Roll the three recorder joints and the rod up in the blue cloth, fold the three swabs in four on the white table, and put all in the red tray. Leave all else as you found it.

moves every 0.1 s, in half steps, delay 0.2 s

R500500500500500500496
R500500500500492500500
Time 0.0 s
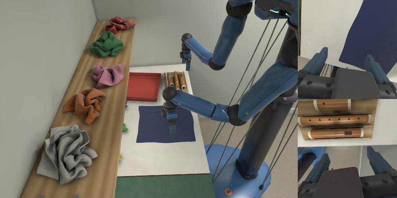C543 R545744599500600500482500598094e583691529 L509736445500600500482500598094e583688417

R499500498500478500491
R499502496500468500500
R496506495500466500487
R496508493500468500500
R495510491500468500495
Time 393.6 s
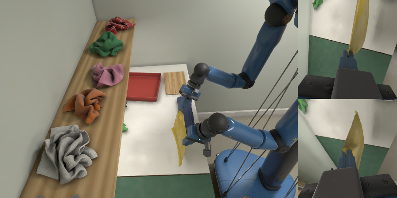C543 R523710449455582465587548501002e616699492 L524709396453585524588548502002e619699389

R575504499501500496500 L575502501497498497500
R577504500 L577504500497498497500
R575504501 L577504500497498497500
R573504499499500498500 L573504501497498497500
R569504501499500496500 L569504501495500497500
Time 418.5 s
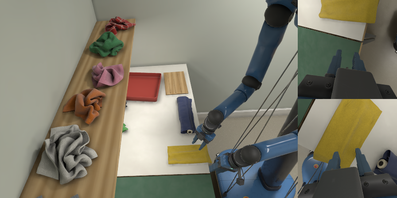C543 R545763430466594494432480571040e624700488 L558754387448584518585552502030e665697399

R523502508508474519497 L512514532503502510500
R525502507508474521500 L511514536503502510500
R527502507506474521500 L511516538503504510500
R529504508506476521500 L514518540503504510500
R531504507508476521500 L514518542503502510500
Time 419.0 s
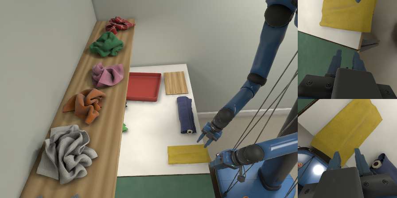C543 R552763432452587489422464550037e634701497 L560757394441578521580560502030e672694398

R531506507508476521500 L512518540503502510500
R529506506506476521496 L511518538502502508500
R526504505506474519500 L511516536502504508500
R524504505508474519495 L510514535505504509500
R522504504508476521500 L509512531505502509500
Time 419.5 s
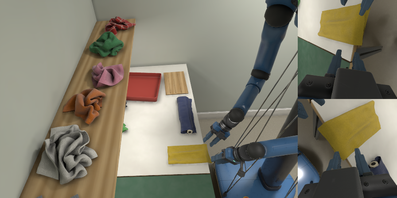C543 R560764434439577482422445528037e642701508 L564762405435572524575566501030e677692391

R518504503508476521500 L507510525503502510500
R513504502508474521500 L507508517503502510500
R509502502506476519500 L505504509502502508500
R504500501503486512500 L502500506502502506500
R500500500501496504497
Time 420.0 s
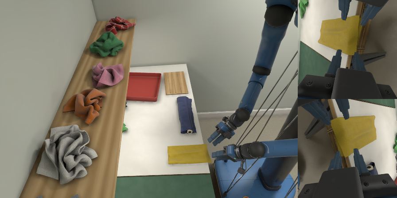C543 R566765435431566471430429505032e646699516 L566765413430565528569573502030e678691384

R500500500500500500497
R500500500500500500497
hold
hold
hold
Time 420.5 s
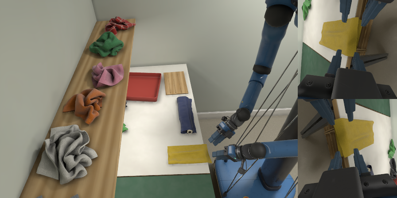C543 R566766435430563468433425499031e647699517 L567765414428563529567574502030e678691383

hold
R498498501
hold
R500498500e503512503 Le506512500
Re504522507 L500498500e510520499
Re505528509 Le513524500
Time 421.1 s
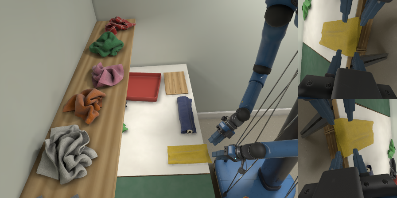C543 R566765435430563468433425499029e647700518 L567765414429563529567574501030e679692383

Re505528509 Le512524499
Re504532507 Le512528499
Re504536507 Le512532499
Re504538507 Le512534499
Re504538507 Le512534499
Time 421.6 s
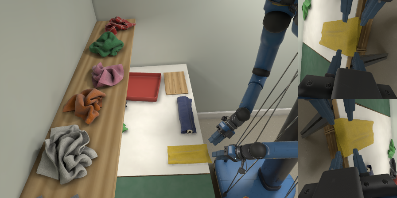C543 R566765436430563468433425499029e648706519 L567765413429564529567574501030e681698383

Re504538505 Le510534499
Re503536503 Le508532500
Re501532504 L500500500e506528500
Re501528502 Le506524500
Re501522502 L500502500e504520501
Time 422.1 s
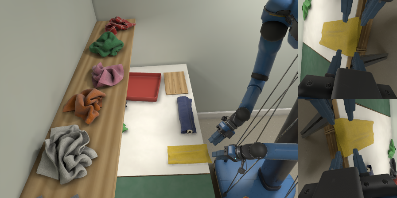C543 R566765435430563468433426499029e650716521 L567765413429564529567574501030e684707382

R500502500e500516500 Le502516499
Re500510500
hold
hold
R498506499502504501511 L498506501498498501510
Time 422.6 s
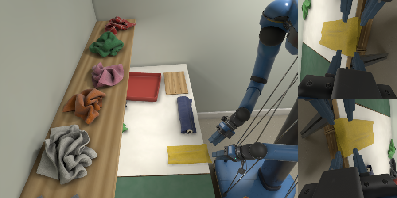C543 R566765435430563468433425499029e650722522 L567765413429564529567574501030e686712382

R496514495505508503521 L496514501496496501520
R495520491507508502500 L494520500497496503500
R491526490507508502525 L492526500497496503530
R491528492507508504500 L492530500497496503500
R490528495507508504500 L492530500497496503500
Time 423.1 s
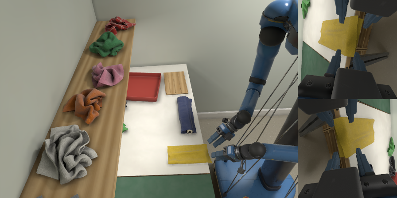C543 R565768435427563473434425500049e647723520 L566768414427563526566575501039e684712380

R491528497 L490528501
R489526499 L490526501498498501500
R487522500 L489522499
R485516500 L485514498
R479508500 L479508498
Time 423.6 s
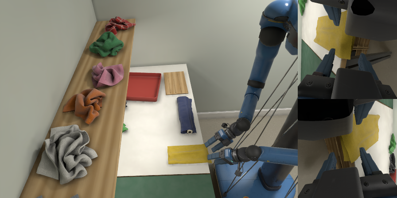C543 R562776433425563480436423500060e644724514 L563776414425562523564577502060e680715378

R475500499 L473502500
R475496499 L473496500
R477494500 L477492499
R485482500 L485482500
R496470499 L496470499
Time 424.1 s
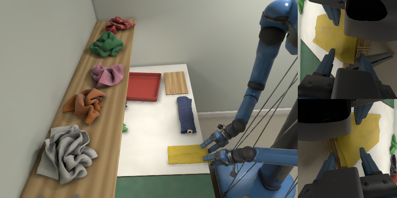C543 R557778433425563480436423500060e643725511 L557778413425562522564577501060e675717381

R500468500 L502468499
R501472502500500500485 L502470499500500500485
R502484501 L502484501
R506498500500500500470 L504500501500500500470
R508506500 L508508500
